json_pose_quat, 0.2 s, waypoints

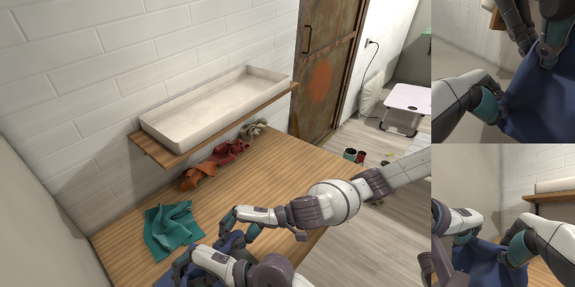R 943 170 166, 59 45 -67, 81 -33 49, 3, tips 21 43 154, 30 66 156, 6 66 154. L 1034 298 167, 64 32 -70, -76 43 -49, 2, tips 21 -50 151, 31 -72 153, 6 -73 154. Base. Camera 825 540 844, 23 -76 -61, -97 -20 -11
{"right": {"position": [0.943, 0.170, 0.166], "rotation": [0.014, 0.709, 0.578, 0.404], "gripper": 0.003, "thumb": [0.021, 0.043, 0.154], "index": [0.030, 0.066, 0.156], "middle": [0.006, 0.066, 0.154]}, "left": {"position": [1.034, 0.298, 0.167], "rotation": [0.381, -0.529, 0.756, -0.056], "gripper": 0.002, "thumb": [0.021, -0.050, 0.151], "index": [0.031, -0.072, 0.153], "middle": [0.006, -0.073, 0.154]}, "base": [0.000, 0.000, 0.000]}

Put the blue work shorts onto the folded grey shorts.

{"right": {"position": [0.920, 0.185, 0.142], "rotation": [0.012, 0.733, 0.572, 0.369], "gripper": 0.000, "thumb": [0.026, 0.079, 0.138], "index": [0.029, 0.041, 0.144], "middle": [0.007, 0.055, 0.149]}, "left": {"position": [1.014, 0.316, 0.143], "rotation": [0.346, -0.519, 0.780, -0.053], "gripper": 0.000, "thumb": [0.026, -0.075, 0.140], "index": [0.029, -0.055, 0.146], "middle": [0.006, -0.064, 0.149]}}
